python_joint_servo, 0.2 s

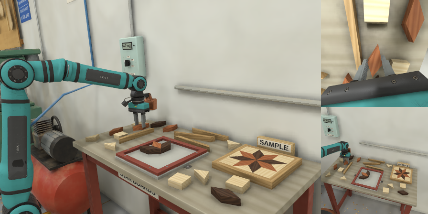R joints -18 3 103 0 74 -19, 650 192 893, 0 0 -100, -60 80 0, 37. Camera 397 -1138 1291, 26 94 -22, 96 -29 -7
arm.servo_j([-0.314, 0.056, 1.802, 0.002, 1.284, -0.329])
arm.gripper.move(0.037)

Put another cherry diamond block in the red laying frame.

arm.servo_j([-0.279, 0.028, 1.766, 0.003, 1.344, -0.351])
arm.gripper.move(0.000)
